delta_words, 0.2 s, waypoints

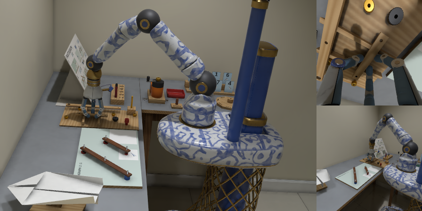R -224 824 1701, 0 100 0, 7 0 -100, 28, tips 0 -24 147, 19 11 146, -17 10 147. Base. Camera 862, 4 40 91, 99 -10 0

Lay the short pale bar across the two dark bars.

R right 0 close 5t500503499i497498499m501499500 B500500500
